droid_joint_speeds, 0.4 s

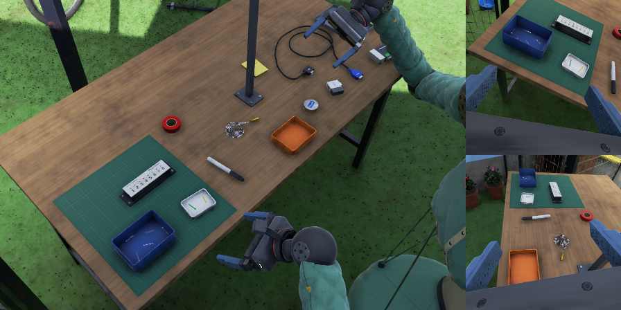R joints -12 48 54 141 -83 77 -28, 474 -466 1055, 74 55 -39, 67 -68 31, 110. L joints 61 48 -53 133 45 -74 -132, 704 95 977, 71 -40 -58, -47 -88 3, 110. Torso joints 527. Camera 711 570 1906, 1 -61 -80, -100 -3 1

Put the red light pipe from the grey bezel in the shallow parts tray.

[0.00, 0.00, 0.00, 0.00, 0.00, 0.00, 0.01, 0.00, 0.05, -0.43, -0.17, -0.37, -0.36, -0.06, 0.07, 0.36, -0.001]
